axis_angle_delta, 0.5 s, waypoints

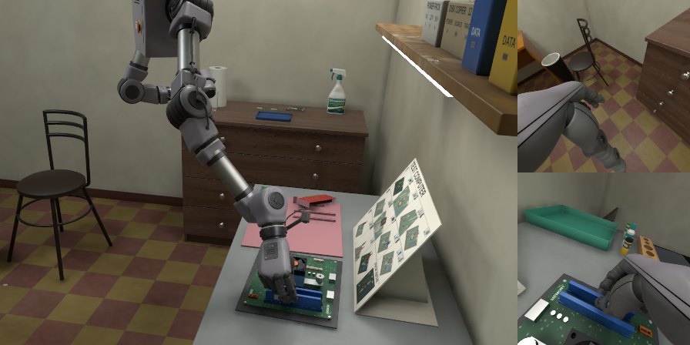R 125 -816 48, 29 -17 -94, -53 -85 -1, 0, tips 16 38 124, 21 53 125, 5 53 124, -12 43 56, -28 40 51. L 220 354 138, 39 2 -92, 69 -67 27, 96, tips 15 12 123, 26 -105 124, 5 -106 125, -16 -106 122, -40 -102 103. Base. Camera -297 -1589 713, 36 85 -38, 93 -37 4

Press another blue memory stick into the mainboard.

right position: -0.4 0.9 -1.6; rotation: 0.88 0.07 -0.46 1.0; gripper: 0.0; thumb: 0.6 3.9 -2.3; index: -0.2 -2.0 -1.0; middle: 0.0 -1.9 -1.1; ring: 0.0 0.0 0.0; little: 0.0 0.0 0.0
left position: -0.1 0.5 0.1; rotation: 0.99 0.17 0.00 0.2
base: 0.0 0.0 0.0
